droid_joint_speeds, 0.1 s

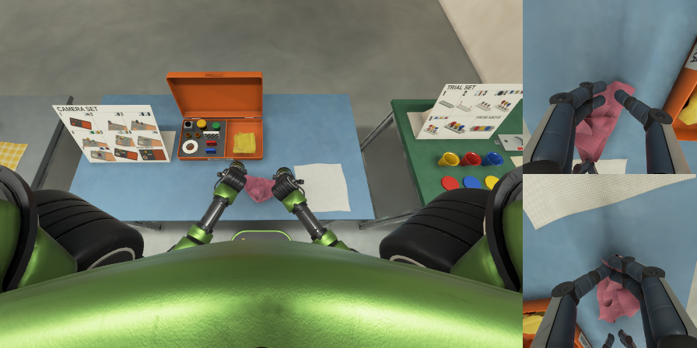R joints -33 -18 103 -34 -53 -127, 380 -93 57, 7 0 -100, -99 12 -7, 0, tips 0 -7 143, 12 6 145, -12 5 145. L joints -26 -16 100 -25 -48 -141, 406 102 55, 5 -1 -100, 100 3 5, 11, tips 0 15 145, 12 -13 147, -12 -13 147. Torso joints 823. Base. Head 0 69. Camera 88 0 953, 36 0 -93, 0 -100 0

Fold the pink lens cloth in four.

[0.00, 0.00, 0.00, 0.00, 0.00, 0.00, 1.00, 0.000, 0.000, 0.000, 0.000, 0.000, 0.000, 0.000, 0.000, 0.000, 0.04, 0.12, -0.12, 0.20, -0.06, -0.22, 0.86, 0.000, 0.000, 0.000, 0.000, 0.000, 0.000, 0.000, 0.000, 0.000, 0.000, 0.000, 0.000, 0.00, 0.00, 0.00]
